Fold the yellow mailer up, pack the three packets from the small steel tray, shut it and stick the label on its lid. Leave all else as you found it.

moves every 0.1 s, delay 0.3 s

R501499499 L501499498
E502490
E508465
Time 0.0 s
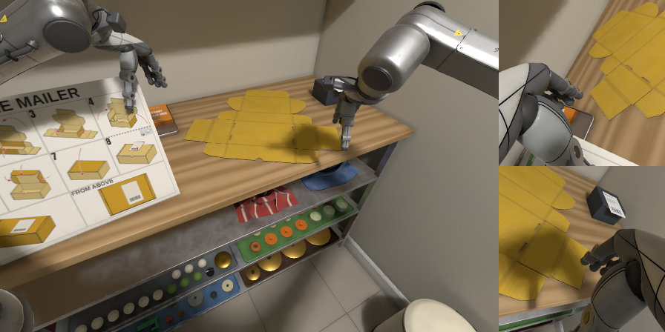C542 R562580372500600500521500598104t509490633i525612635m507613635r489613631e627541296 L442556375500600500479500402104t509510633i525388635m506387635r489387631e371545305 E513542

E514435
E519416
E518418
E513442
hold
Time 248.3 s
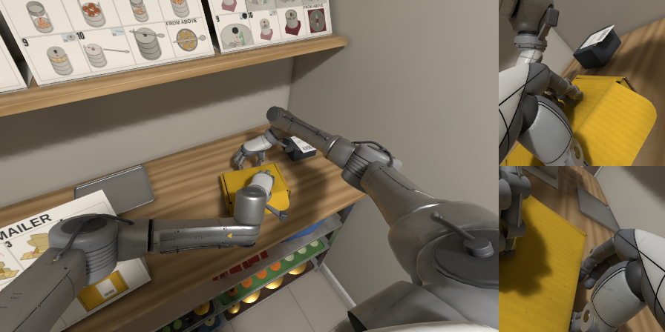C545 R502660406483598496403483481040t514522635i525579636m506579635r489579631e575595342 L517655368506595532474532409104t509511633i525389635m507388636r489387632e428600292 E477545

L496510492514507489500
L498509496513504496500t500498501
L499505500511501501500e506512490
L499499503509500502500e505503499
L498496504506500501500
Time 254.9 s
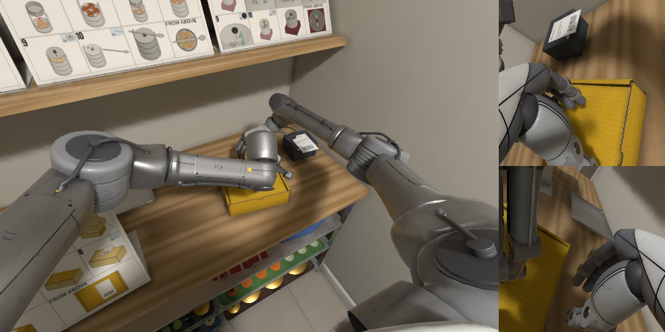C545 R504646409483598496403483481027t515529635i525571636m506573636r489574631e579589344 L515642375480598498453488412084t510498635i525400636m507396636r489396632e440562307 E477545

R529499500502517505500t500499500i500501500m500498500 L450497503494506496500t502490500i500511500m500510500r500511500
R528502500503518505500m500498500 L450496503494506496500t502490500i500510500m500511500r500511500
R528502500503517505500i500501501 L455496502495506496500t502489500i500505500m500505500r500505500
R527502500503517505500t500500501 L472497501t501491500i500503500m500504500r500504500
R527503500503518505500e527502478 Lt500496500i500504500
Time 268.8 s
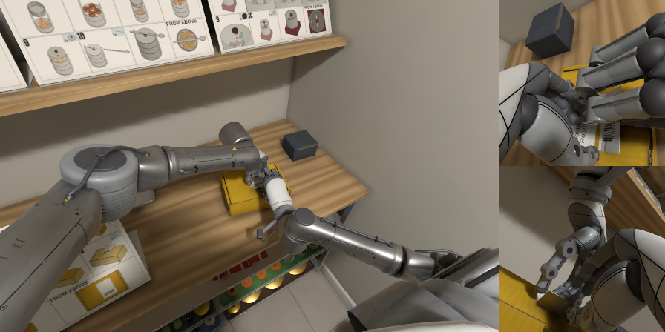C545 R515647377477557579490418556023t515528634i525568636m506568635r489567631e611625289 L508651385490599488438484423037t514477634i525423634m506424635r489421632e443568307 E477545

R506499499496512515500t501505500 Li500496501
R506500498496511515500t501506500 Li500496502
R506500497496511514500t501507499 Li500496502m500496502
R506499496497508510500t501507499 L498507497i500495502m500496502
R505497494498504505500t502508499 Lm500496501
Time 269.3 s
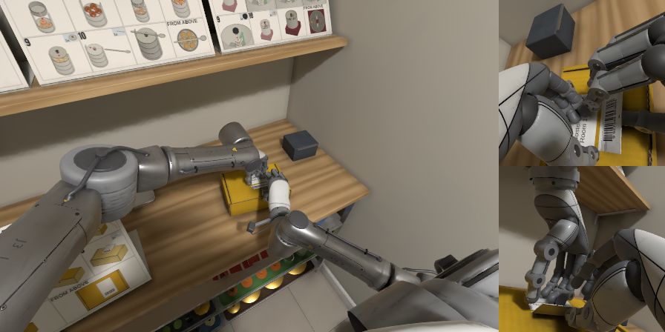C545 R517647377477557579524425562024t515528635i525568636m506568635r489568631e603634281 L508651385490599488438485423038t514477634i525423635m507423635r489421632e444568308 E477545

R504496493t502509498 Lm500495501
R503497493t502510498 Li501493501
R502497493t502510498 Li501492501m500495502
R502497494t502510497 Li501491501
R502497494500500500500t502510497 Li500490501m499495502
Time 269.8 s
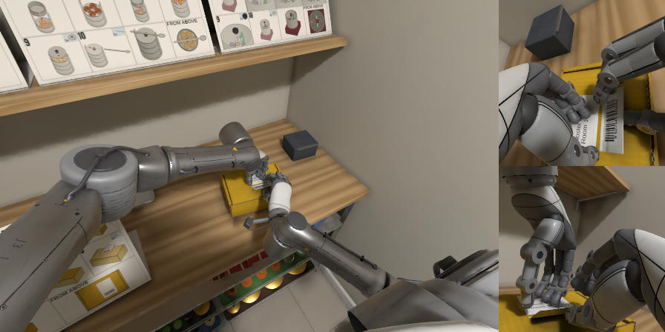C545 R519647376477558579539431561022t515529635i525568636m506568635r489568631e598637276 L508651385491599488438485423037t514477634i525425635m507422635r489421632e444568308 E477545

R502497494 Li500489501m499494502
R501497494t501504499
R500499497t499496501 Li501489502
R499500499t499494502 Lm500496503
hold
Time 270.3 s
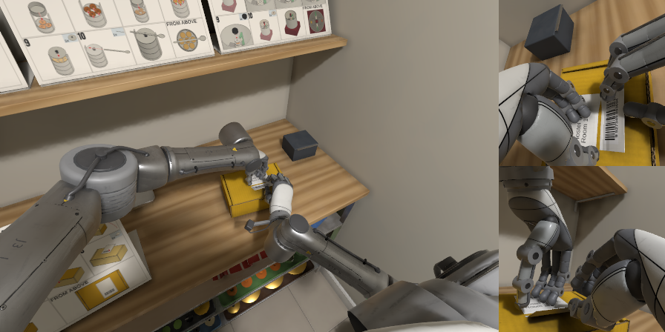C545 R520646374478557579539431561012t517540633i525568636m506568635r489568631e599637275 L508651385490599488438485423039t514477634i524423635m506421635r489421632e443568308 E477545

Li501489501
hold
Li501488501
Lm500496503
Li501488501
R500501501
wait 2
R499499500
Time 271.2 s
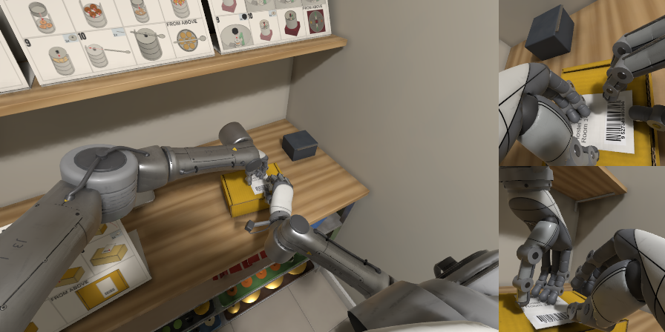C545 R520646374477557579539431561018t516534635i525568636m506568635r489568631e599637275 L508651386490599488438485423039t514477634i525422635m507421635r489421632e443568308 E477545

hold
R501499498
R506498494 Lm499496502
R513495492t500498500i500502500m500502500r500502500 L497506498i501490501
R524491497t500497500m500503500r500503500 L497501497
R533487504t500498500i500501500m500502500r500502500 L498497495
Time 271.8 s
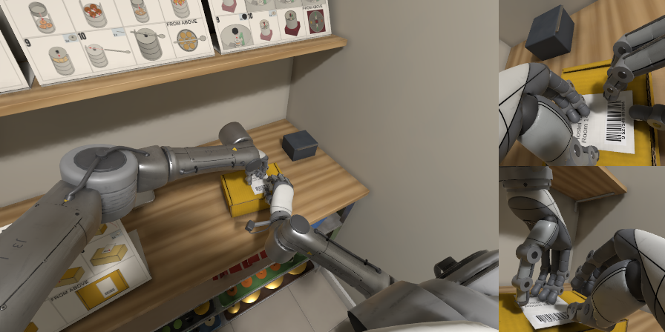C545 R520647373477557579539431561018t516534635i525568636m506568635r489568631e599637275 L508651386490599488438485423040t514477634i525421635m507421635r489421632e443568308 E477545

R537483509t499496500i500504500m500504501r500504500 L501494488498498501500i501494500
R539481510t500499500i500502500m500501500r500501500 L505493479i501499500m500499500e489488501
R540481509t499496500i500505500m500504500r500504500 L507492471500497500500i500507500m501502499
R540481509t500499500i500501500m500501500r500501500 L508495470500497500500i499509499m501503498
R540481510t499496500i500504500m500504500r500504500e529471501 L505501479
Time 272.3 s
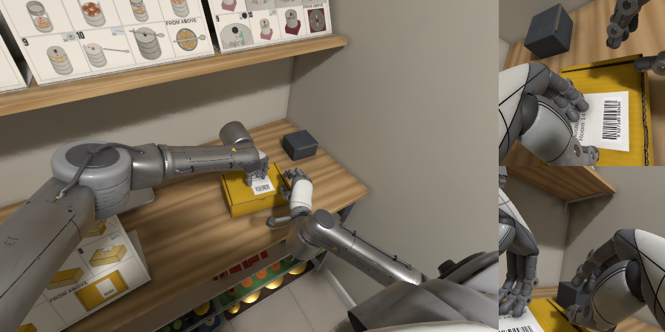C545 R535641374477558578539431562025t515530635i525571636m507571635r489572631e612630272 L508649381490599486439483422046t514477634i526412636m506418637r489421632e441567307 E477545

R535483510t499495500i500505500m500505500r500505500 L501508490m500502499
R520491506m500505500 L500510497i500501500
R506497502 L500509499
hold
R499499498
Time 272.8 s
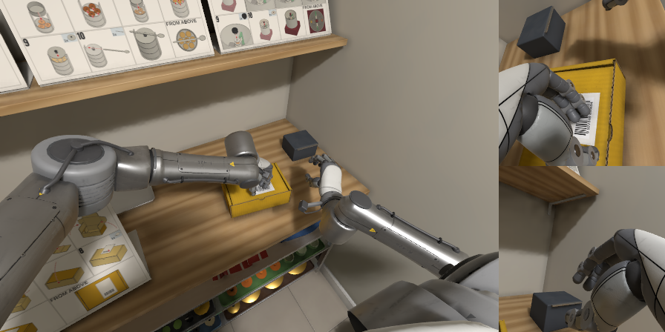C545 R555632380477558578539431562036t514525635i525577636m507577635r489578631e628615273 L511650372490598486442483421040t514477634i525421635m507421635r489421632e435564308 E477545

hold
L498503498
Lm500499501
hold
R499499498 Li500498501
hold
R500499498 Lm500498501
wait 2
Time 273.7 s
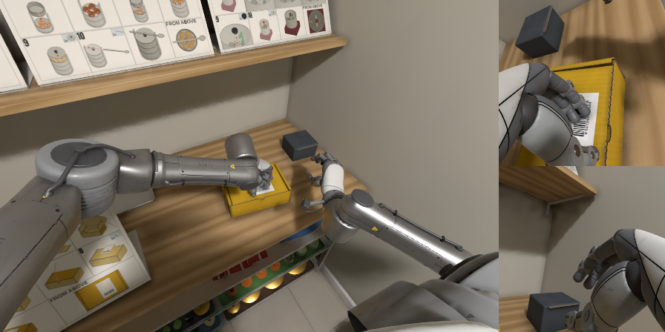C545 R555632380477558579539431561039t514523635i525579636m507579635r489579631e629614273 L511651373490599487441484421038t514477634i525422635m507422635r489421632e435566307 E477545

Ri500499500m500499500r500499500 L497490497i499497501m500498501
Rt500497500i500502500m500502500r500503500 L493479496t500501500i499496501m500496501r500499500
Rt499494500i500506500m500506500r500506500 L484475493t500502500i500497500m500497500r500498500e483479501
Rt499491500i500509500m500510500r500509500 L474478488t500501500i501501499m500500499r500499500
Rt498489500i500511500m500511500r500510500 L466482485t499504500i501498499m500498499r500496500
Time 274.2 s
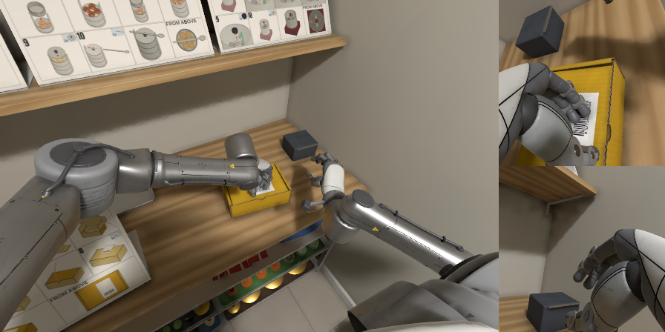C545 R555632380477558579539431561039t514523635i525579636m507578635r489579631e629613273 L511650372490599486441483421040t514477634i525421636m507421636r489421632e435565307 E477545

Rt498490500i500509500m500509500r500510500 L462485484t500502500i500500499m500500499r500499500
Ri500506500 L460486484t499504500i500496500m500496500r500496500
Rr500503500 L461486483t500501500i500499500m500499500r500499500e464486489
Rt500499499m500501500 L461486483t499504500i500496500m500496500r500496500e466484488
L461486484t500501500i500499500m500499500r500499500
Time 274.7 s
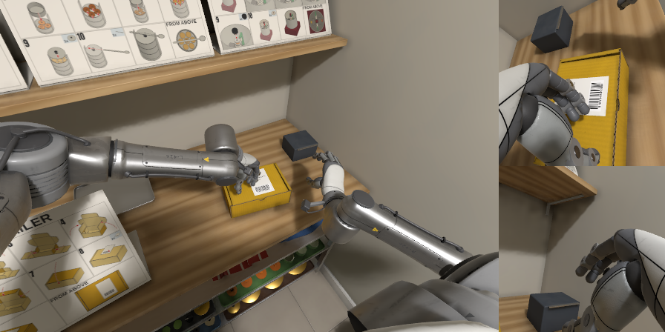C545 R556632380477558579539431561064t512511635i525591636m507591635r489591631e629614273 L498640367490599487442483421046t514480634i525418635m507418635r489417632e419556305 E477545

L460485484t499504500i500496500m500496500r500496500
L463487484t499506500i500494500m500494500r500494500
L476492489
L491497495
hold
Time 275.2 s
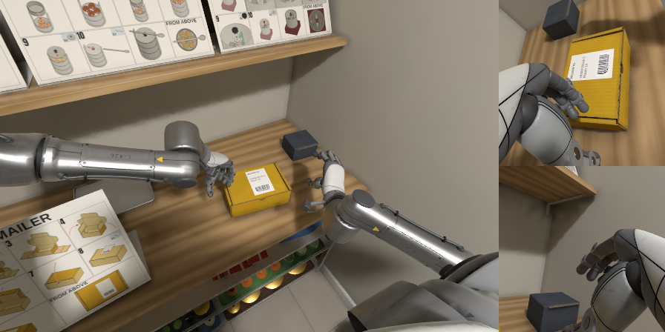C545 R556632380477558579539431561069t512508634i525593636m507593635r488594631e630613273 L478632359490599487442483421053t513483634i525414635m507414635r489414632e399549297 E477545

hold
hold
hold
R498498497
hold
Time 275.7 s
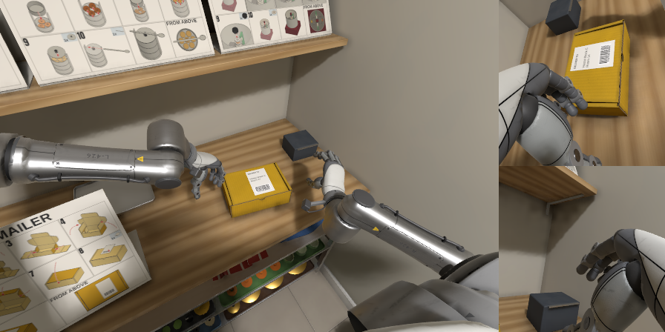C545 R556632380477558579539431561069t512508634i525593636m507593635r488594631e630613273 L472631356490598486441483421064t512489634i525409635m507409635r489409632e394547294 E477545

R499499498
hold
hold
hold
hold
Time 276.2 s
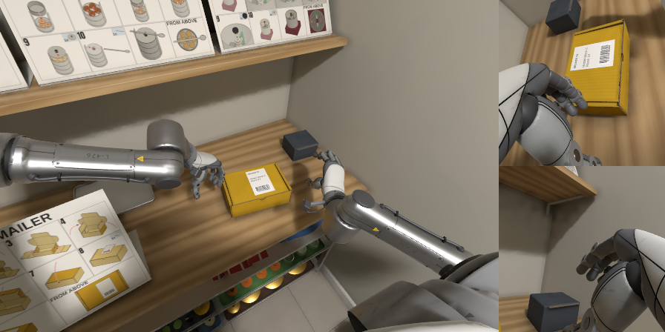C545 R556632380477558579539431561069t512508634i525593636m507593635r488594631e630613273 L472631356490598486442483421064t512489634i525409635m507409635r489409632e394547294 E477545

hold
hold
hold
hold
hold
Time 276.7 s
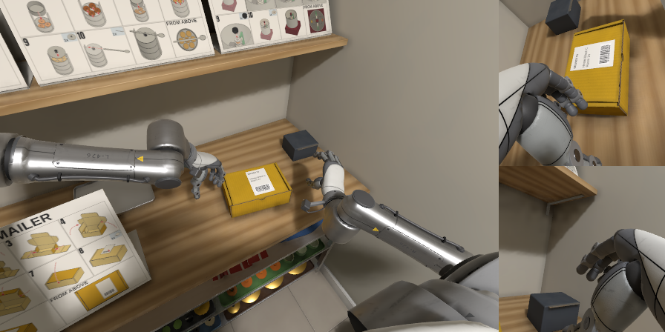C545 R556632380477558579539431561069t512508634i525593636m507593635r488594631e630613273 L472631356490598486442483421064t512489634i525409635m507409635r489409632e394547294 E477545

hold
hold
hold
hold
hold
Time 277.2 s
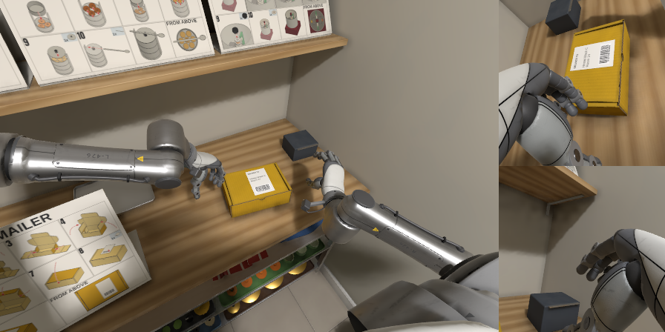C545 R556632380477558579539431561069t512508634i525593636m507593635r488594631e630613273 L472631356490598486442483421064t512489634i525409635m507409635r489409632e394547294 E477545

done
